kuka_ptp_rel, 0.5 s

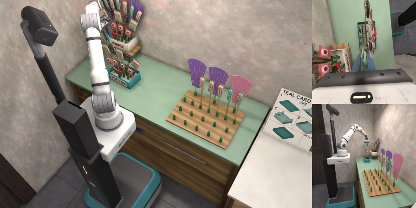R joints -41 39 76 -12 76 139, 535 353 312, -1 -28 -96, -100 7 -1, 16. Torso joints 594. Base. Camera -595 -819 1566, 50 37 -78, 54 -84 -5

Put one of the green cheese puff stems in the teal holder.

PTP_REL {A1 0.02, A2 0.09, A3 -0.14, A4 0.01, A5 0.10, A6 -0.03}
GRIP(30.5)
